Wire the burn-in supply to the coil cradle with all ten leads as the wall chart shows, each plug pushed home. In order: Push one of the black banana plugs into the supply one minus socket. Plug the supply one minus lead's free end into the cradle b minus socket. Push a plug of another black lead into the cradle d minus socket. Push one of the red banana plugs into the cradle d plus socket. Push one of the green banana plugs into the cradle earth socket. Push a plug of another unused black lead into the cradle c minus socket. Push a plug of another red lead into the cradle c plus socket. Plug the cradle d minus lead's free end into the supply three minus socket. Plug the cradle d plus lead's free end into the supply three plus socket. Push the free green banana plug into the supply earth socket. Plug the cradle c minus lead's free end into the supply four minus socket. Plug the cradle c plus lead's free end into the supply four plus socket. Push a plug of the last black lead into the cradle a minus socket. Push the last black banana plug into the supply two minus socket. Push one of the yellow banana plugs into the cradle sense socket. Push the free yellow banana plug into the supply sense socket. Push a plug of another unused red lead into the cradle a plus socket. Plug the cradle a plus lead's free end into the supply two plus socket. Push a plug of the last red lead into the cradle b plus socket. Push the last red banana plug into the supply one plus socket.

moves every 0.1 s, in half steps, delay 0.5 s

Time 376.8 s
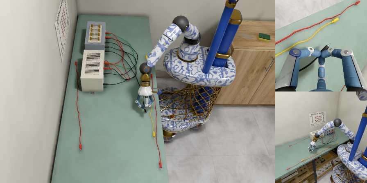C549 R542833500507585447420473447003t500490632i507504629m492506633e584729577

R471478545485536502500
R471484548486536504500
R472492550489538504500
R470498551490540503500t500504498i499499500m506495496
R467500550493540504500t500505497i498499499m507494495
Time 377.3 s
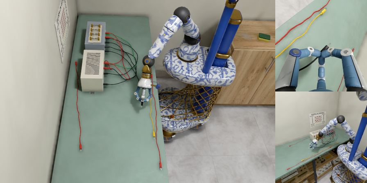C549 R537824508491576436409468475003t500490632i507504629m492506633e585721588

R464500549494540506500i497499499
R464500549496540505500t500506496m508494494
R464500549499540503500
R464500549500542500500
R464500549502542499500
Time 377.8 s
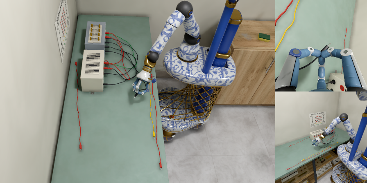C549 R528821521466568435407464511002t500490632i507504629m492506633e588716595

R464502549503540498500
R465502547504540495500
R464500545505540492500
R464500545505540490500
R464500545505540490500
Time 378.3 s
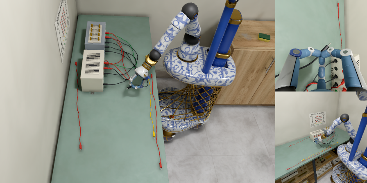C549 R518821534444566451418463544002t500491632i506504629m492507633e596715590

R464500545504538488500
R463500543504536488500
R461504544503534489500t500505497m507494495
R459512541502526492500m507494494
R455524538501514495500i499500500m506495495
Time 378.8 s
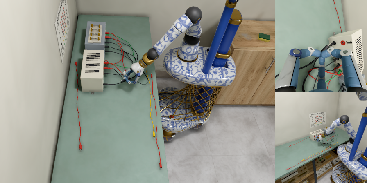C549 R508822548435572476436466569002t500491632i506504629m493507633e600717584

R453538531
R457548519i499499500m506494495
R462550507i498499499m507494494
R466550502t500506497i497498499m508493494
R474540499t500506496i497498498
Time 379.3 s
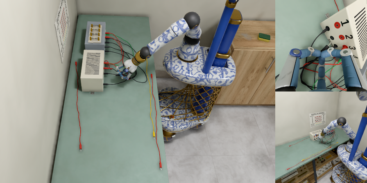C549 R498824560439579496454469584002t500491633i506504629m493507633e598722578

R487520498498500501500m508493493
Rt500506496i497499499m507493494
Rt500505497i498499500m506494495
hold
Ri498499499
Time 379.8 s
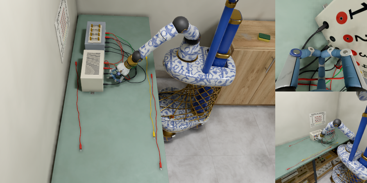C549 R487837564439579497455469584002t500491633i506504630m493507634e584729577

hold
R490498499499502503500
R480498498500506504500
R479498496
R482500497
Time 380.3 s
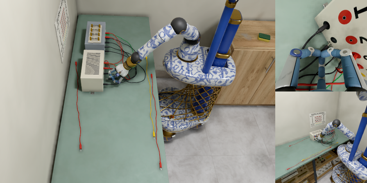C549 R487839564439579496455470584001t500491633i506504630m493507634e581731576

R488500500
R496500500
hold
hold
R498500501499500514500t500506496m507494494
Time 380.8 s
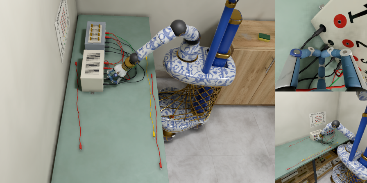C549 R483838563437578498458469585001t500491633i506504630m493507634e580734574

R499502503500498531500t500509494i494497496m511492491
R499502503499496538500t500513491i489494491m517488485e537536445
R497498502498498536500t500516488i486492487m520486481
R494498501498498532500m520486480
R491498501499498526500i486492487
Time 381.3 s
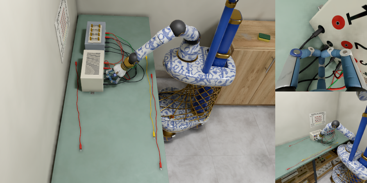C549 R482838563437577498458468585001t500491633i506503630m492506634e580734574

R487500501500500516500
R484498500500500507500
R477498500
R472498500
R474498499
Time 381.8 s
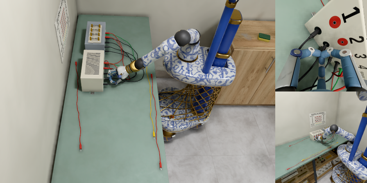C549 R481838563417556495467459585000t500492633i505503630m493507634e588742563

hold
hold
hold
R498498504
R508498505t500511491i492495492m515490486
